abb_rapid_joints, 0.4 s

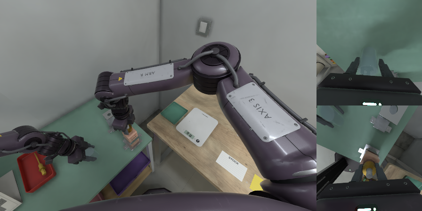R joints 100 -11 -110 76 -71 15 -76, 435 121 118, 0 0 -100, 96 -28 0, 35. L joints -56 105 14 115 -32 4 52, 368 315 11, 13 -32 -94, 93 38 0, 57. Torso joints 821. Base. Camera 133 -2 647, 63 -5 -77, -8 -100 0
T_ROB_R: MoveAbsJ [100.2,-11.2,-110.0,75.9,-70.9,14.9,-76.1], vmax, fine, tool0;
T_ROB_R: g_MoveTo 35.2;
T_ROB_L: MoveAbsJ [-55.5,104.7,14.5,115.0,-32.3,3.6,52.2], vmax, fine, tool0;
T_ROB_L: g_MoveTo 57.2;
Set_torso [821.3];
Set_base [0.0,0.0,0.0];

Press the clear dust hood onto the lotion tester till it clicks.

T_ROB_R: MoveAbsJ [99.0,-10.6,-108.7,75.7,-72.2,13.5,-22.0], vmax, fine, tool0;
T_ROB_R: g_MoveTo 25.6;
T_ROB_L: MoveAbsJ [-56.2,105.8,13.9,114.9,-30.4,3.5,52.6], vmax, fine, tool0;
T_ROB_L: g_MoveTo 35.6;
Set_base [-0.2,-0.2,0.0];
